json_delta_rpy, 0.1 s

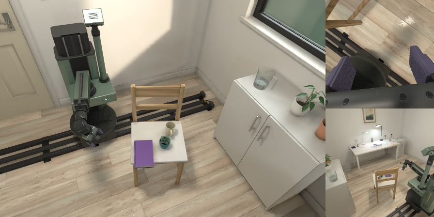R 494 -23 583, 5 39 -92, 66 -70 -26, 94. Base. Camera 1473 -25 1870, -61 31 -73, 40 91 6

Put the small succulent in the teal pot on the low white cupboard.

{"arm": {"position": {"x": 8.3, "y": 21.5, "z": -0.5}, "rotation": {"roll": -0.3, "pitch": -1.1, "yaw": 2.4}}}
